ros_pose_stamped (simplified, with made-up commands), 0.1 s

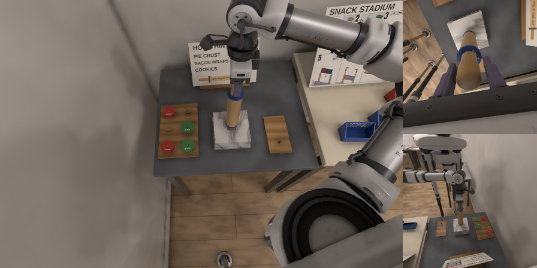R 636 -63 327, 0 0 -100, 92 -40 0, 46. Camera 306 130 809, 42 -8 -90, -35 -93 -8
pose: {position: {x: 0.6362, y: -0.0631, z: 0.3269}, orientation: {x: 0.838, y: 0.546, z: 0.002, w: 0.001}}
gripper: {position: 0.0464}

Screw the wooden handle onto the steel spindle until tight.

pose: {position: {x: 0.6362, y: -0.0631, z: 0.3269}, orientation: {x: 0.671, y: 0.742, z: 0.002, w: 0.001}}
